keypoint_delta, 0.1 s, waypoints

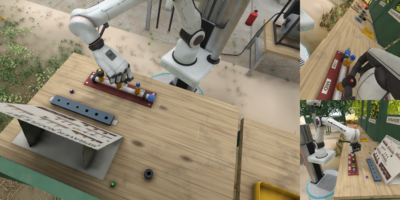R -90 676 553, 0 100 0, 87 0 -50, 15, tips 24 40 154, 25 90 156, 9 64 89, -14 60 80, -31 59 72. Camera 767, 8 83 55, 100 -9 0

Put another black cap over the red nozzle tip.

R500500500515501496484501505t501509497i502491497m500499500r500500500l501500500
